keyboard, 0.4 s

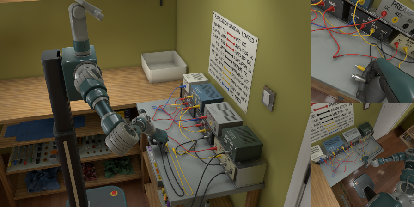R 3 1014 1288, -11 97 19, 98 7 19, 3, tips 18 34 106, 18 59 108, 7 44 67, -9 40 59, -21 40 53. Base. Camera 1031, -1 51 86, 100 1 0

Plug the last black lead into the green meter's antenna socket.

> d59 r48 s13 e13 x3 middle 0 1 -3 ring -1 2 -2 little 0 1 -1
